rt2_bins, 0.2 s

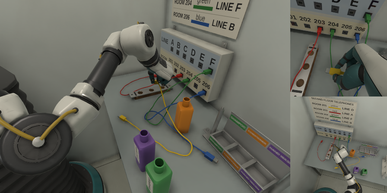R 490 -417 146, 20 39 -90, 68 -72 -16, 3, tips 12 34 124, 16 58 125, 7 45 63, -10 42 56, -22 42 51. Base. Camera 54 -666 442, 65 46 -60, 56 -83 -2

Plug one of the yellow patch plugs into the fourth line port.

0 135 126 132 129 123 99 255 128 128 128 128 128 128 128 128 128 128 128 128 128 128 128 128 128 128
